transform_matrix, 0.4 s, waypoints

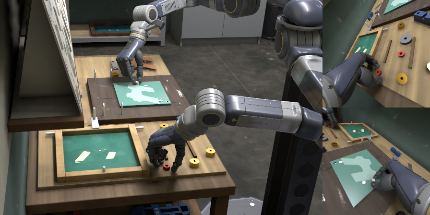R 454 -152 54, -19 31 -93, 87 50 -1, 1, tips 15 34 125, 16 56 126, 7 44 68, -10 41 60, -21 41 55. L 456 325 27, 0 1 -100, -69 72 0, 29, tips 15 -25 124, 23 -69 125, 6 -69 125, -10 -40 66, -21 -39 59. Base. Camera 733 1335 727, -22 -86 -46, -97 22 5
right matrix: -0.460 0.867 -0.191 0.454 0.810 0.498 0.309 -0.152 0.363 -0.012 -0.932 0.054; gripper: 0.001; thumb: 0.015 0.034 0.125; index: 0.016 0.056 0.126; middle: 0.007 0.044 0.068; ring: -0.010 0.041 0.060; little: -0.021 0.041 0.055
left matrix: -0.721 -0.693 0.004 0.456 -0.693 0.721 0.005 0.325 -0.007 0.001 -1.000 0.027; gripper: 0.029; thumb: 0.015 -0.025 0.124; index: 0.023 -0.069 0.125; middle: 0.006 -0.069 0.125; ring: -0.010 -0.040 0.066; little: -0.021 -0.039 0.059
base: 0.000 0.000 0.000

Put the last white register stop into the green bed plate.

right matrix: -0.460 0.867 -0.190 0.454 0.811 0.498 0.309 -0.152 0.362 -0.012 -0.932 0.052; gripper: 0.005; thumb: 0.015 0.030 0.125; index: 0.016 0.059 0.126; middle: 0.007 0.044 0.069; ring: -0.010 0.042 0.059; little: -0.021 0.041 0.054
left matrix: -0.721 -0.693 0.004 0.456 -0.693 0.721 0.005 0.325 -0.006 0.001 -1.000 0.027; gripper: 0.017; thumb: 0.015 -0.031 0.124; index: 0.024 -0.061 0.125; middle: 0.006 -0.062 0.125; little: -0.021 -0.039 0.060
